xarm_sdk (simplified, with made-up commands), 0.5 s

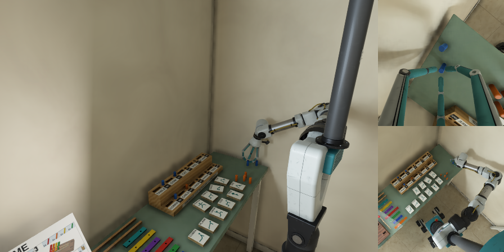R 545 -581 50, 29 -8 -95, -24 96 -16, 25, tips 0 -19 200, 16 10 200, -17 9 199. Base. Camera -147 762 847, 64 -68 -35, -73 -68 0
arm.set_servo_cartesian([544.8, -580.8, 50.4, -170.7, 15.1, -163.5])
arm.set_gripper_position(123)
arm.move_thumb(0.0, -18.7, 199.6)
arm.move_index(16.5, 9.5, 199.9)
arm.move_middle(-16.9, 9.5, 199.2)
base.move(0.0, 0.0, 0.0)

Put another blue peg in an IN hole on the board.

arm.set_servo_cartesian([545.0, -580.3, 38.4, -171.3, 15.1, -163.7])
arm.set_gripper_position(0)
arm.move_thumb(0.0, -12.7, 199.6)
arm.move_index(10.7, 5.7, 199.9)
arm.move_middle(-10.0, 5.9, 199.2)
base.move(0.0, 0.1, 0.0)
